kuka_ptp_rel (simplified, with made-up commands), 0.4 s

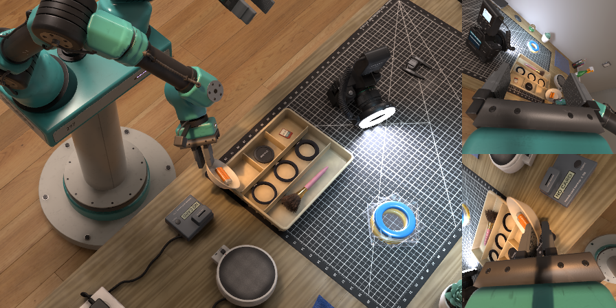R joints -27 39 109 94 -46 -37, 576 -42 107, 62 -24 -75, -66 -68 -32, 13. L joints -21 -8 134 57 -34 142, 462 247 347, 96 6 -28, 18 -88 44, 94. Camera 1190 -674 1590, -34 40 -85, 72 69 4

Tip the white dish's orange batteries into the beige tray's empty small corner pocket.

R: PTP_REL {A1 -2.80, A2 2.96, A3 -4.20, A4 3.81, A5 -10.46, A6 -9.25}
R: GRIP(9.3)
